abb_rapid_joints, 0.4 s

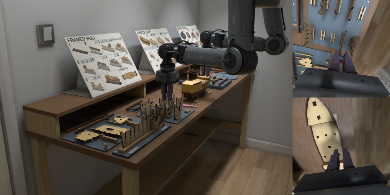R joints -22 -3 6 120 -2 -98 -94, 302 -271 942, 0 0 -100, -100 1 0, 16. L joints -12 10 -26 109 37 -96 83, 329 175 912, 0 0 -100, -100 -5 0, 16. Torso joints 774. Base. Camera -215 1296 1277, 48 -83 -28, -86 -50 -1
T_ROB_R: MoveAbsJ [-21.9,-3.2,6.3,120.3,-2.3,-98.2,-94.3], vmax, fine, tool0;
T_ROB_R: g_MoveTo 16.0;
T_ROB_L: MoveAbsJ [-11.6,9.9,-25.9,109.4,37.2,-96.0,83.1], vmax, fine, tool0;
T_ROB_L: g_MoveTo 16.3;
Set_torso [773.8];
Set_base [0.0,0.0,0.0];

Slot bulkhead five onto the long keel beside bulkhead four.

T_ROB_R: MoveAbsJ [-21.9,-3.3,6.4,120.3,-2.3,-98.2,-94.4], vmax, fine, tool0;
T_ROB_L: MoveAbsJ [-11.4,9.7,-26.6,108.9,35.9,-95.5,81.5], vmax, fine, tool0;
Set_base [0.0,0.1,0.0];
